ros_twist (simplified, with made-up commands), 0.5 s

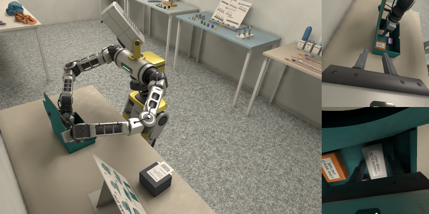R 498 -82 18, 18 -1 -98, 0 -100 1, 58. L 554 181 209, -1 -76 -64, -100 1 0, 40. Base. Camera 829 1091 1030, -55 -59 -58, -76 64 7

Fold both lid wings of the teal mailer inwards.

right_twist: {linear: {x: -0.021, y: -0.006, z: 0.195}, angular: {x: 0.02, y: 0.00, z: 0.05}}
right_gripper: {position: 0.054}
left_twist: {linear: {x: 0.000, y: 0.000, z: 0.000}, angular: {x: 0.00, y: 0.00, z: 0.00}}
left_gripper: {position: 0.040}
cmd_vel: {linear: {x: 0.000, y: 0.000}, angular: {z: 0.000}}
